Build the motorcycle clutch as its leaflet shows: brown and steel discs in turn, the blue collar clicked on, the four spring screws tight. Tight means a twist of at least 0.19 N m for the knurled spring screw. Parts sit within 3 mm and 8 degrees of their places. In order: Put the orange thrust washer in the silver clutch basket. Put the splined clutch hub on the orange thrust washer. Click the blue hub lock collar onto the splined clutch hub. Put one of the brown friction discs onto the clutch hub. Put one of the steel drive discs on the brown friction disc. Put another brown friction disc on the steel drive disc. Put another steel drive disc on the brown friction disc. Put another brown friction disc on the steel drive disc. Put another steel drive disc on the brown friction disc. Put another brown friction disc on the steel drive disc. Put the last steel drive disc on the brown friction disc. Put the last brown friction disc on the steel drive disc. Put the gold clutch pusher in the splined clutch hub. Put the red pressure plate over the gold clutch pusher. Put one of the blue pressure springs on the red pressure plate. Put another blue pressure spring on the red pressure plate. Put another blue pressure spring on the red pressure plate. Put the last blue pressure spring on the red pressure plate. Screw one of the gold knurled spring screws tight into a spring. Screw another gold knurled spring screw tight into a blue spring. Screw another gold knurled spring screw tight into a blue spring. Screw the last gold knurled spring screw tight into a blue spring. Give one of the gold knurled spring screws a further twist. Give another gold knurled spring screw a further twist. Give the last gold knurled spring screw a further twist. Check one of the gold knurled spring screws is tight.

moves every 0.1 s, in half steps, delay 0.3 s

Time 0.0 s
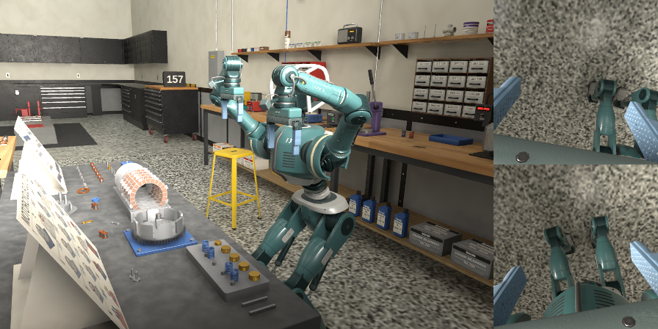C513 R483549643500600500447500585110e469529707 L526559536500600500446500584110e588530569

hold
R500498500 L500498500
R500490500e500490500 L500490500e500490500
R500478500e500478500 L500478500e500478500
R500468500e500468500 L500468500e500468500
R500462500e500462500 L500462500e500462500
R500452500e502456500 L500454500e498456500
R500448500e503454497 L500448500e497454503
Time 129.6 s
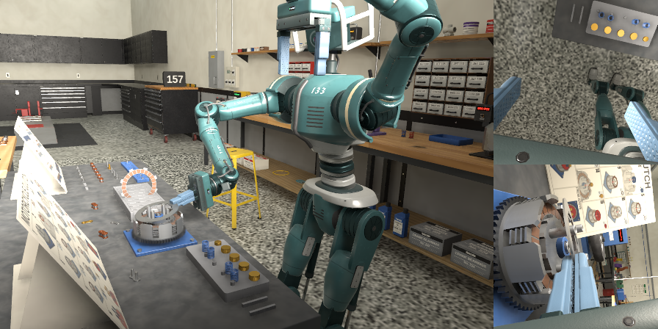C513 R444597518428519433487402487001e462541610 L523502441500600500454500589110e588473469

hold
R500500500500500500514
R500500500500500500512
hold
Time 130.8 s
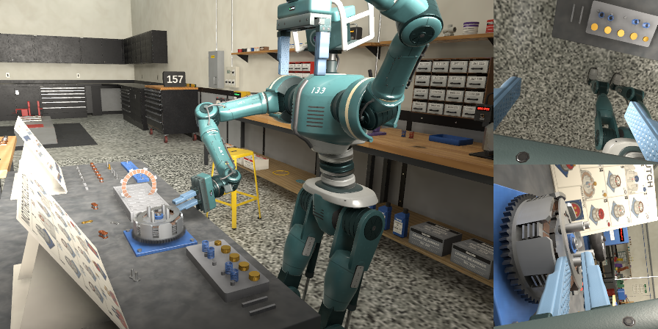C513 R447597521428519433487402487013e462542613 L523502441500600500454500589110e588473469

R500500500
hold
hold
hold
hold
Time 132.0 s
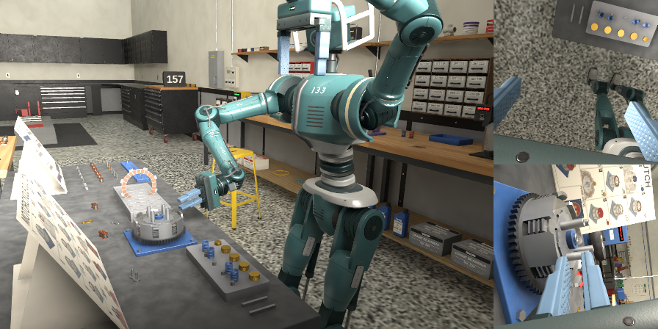C513 R449597523428519433487402487013e462544615 L523502441500600500454500589110e588473469

R476480569482514465509e491480578
R468482579478518456500e494476592
R468484575475520454500e500478592
R467486571475524454500e506482591
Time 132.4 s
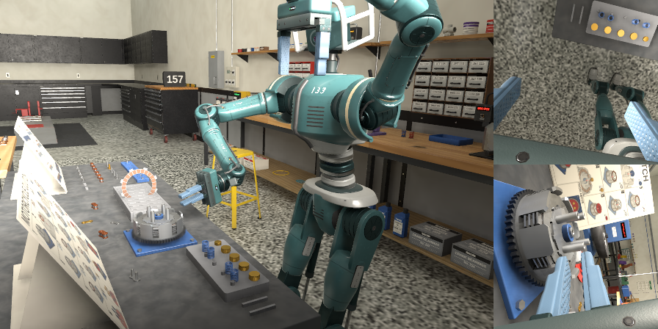C513 R447594532427524436473404495017e460542626 L523502441500600500454500589110e588473468

R468486569475526454500e512484579
R470488568476526456500e515482577
R469490564476526458500e518482572
R467490565476530458500e521484565
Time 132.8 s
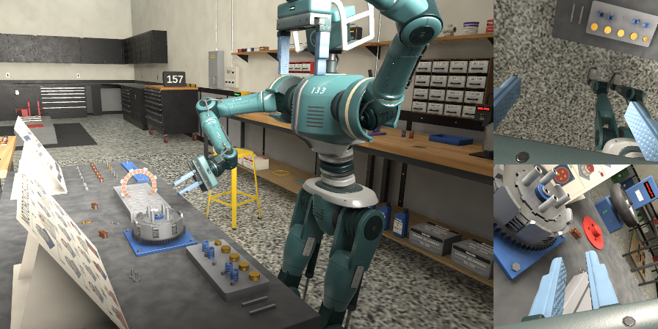C513 R441591546427536442446417515022e462538644 L523502441500600500454500589110e588473469

R467490565477532460500e522482561
R469490564477532460500
R467492565477534462500
R466492567478536464500
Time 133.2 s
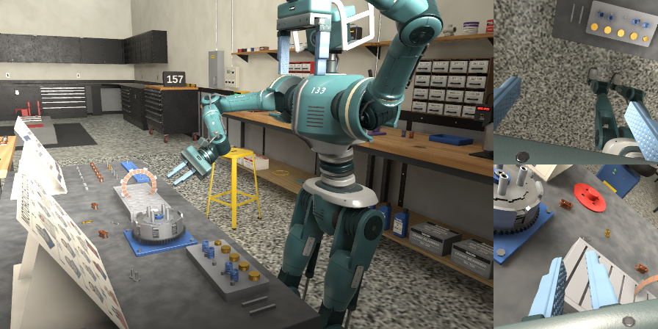C513 R435589560429549449430442542022e466534659 L523502441500600500454500589110e588473469

R464492568478538464500
R461492572480540466500
R457494575480540467500
R456496569483534471500e524484534
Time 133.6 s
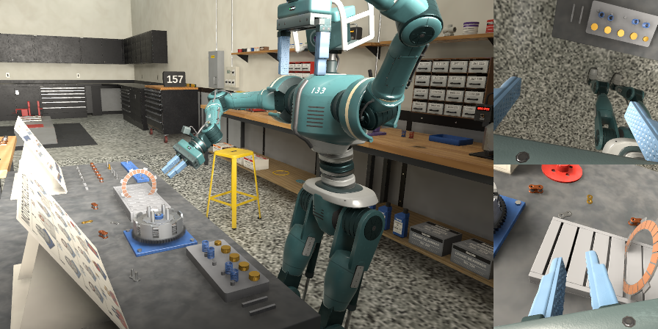C513 R428587574432560458432471567022e472531670 L523502441500600500454500589110e588473469

R461500556487528478500e515486519
R470508529493516487500
R480516504
R488512494500500500500
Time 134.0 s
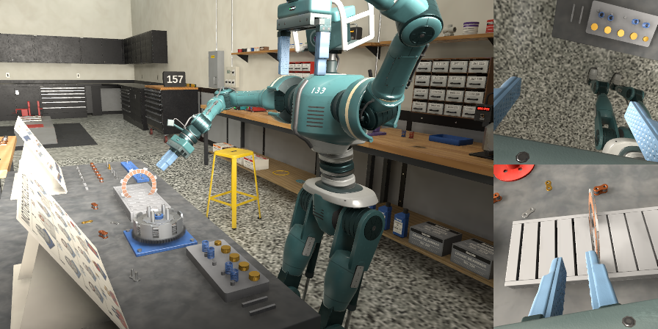C513 R419585589437570466449496586022e477528677 L523502441500600500454500589110e588473469

R497506497
hold
hold
R495506497
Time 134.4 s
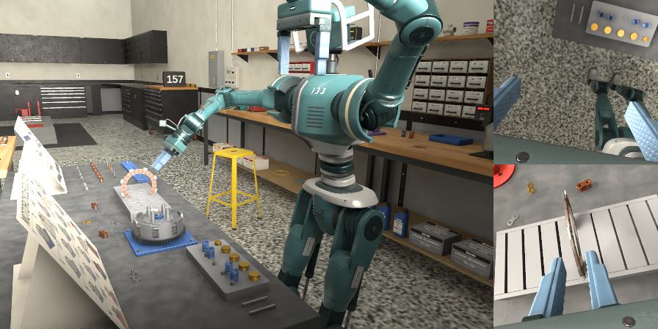C513 R415588591438572468453499588022e476529676 L523502441500600500454500589110e588473469

R490512494
R484518491
R481520490
R484518491
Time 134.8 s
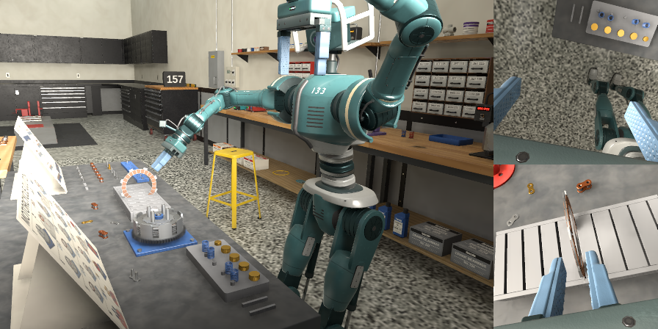C513 R415589590438572468453499588022e475529675 L523502441500600500454500589110e588473469

R488514492
hold
R498502498
hold
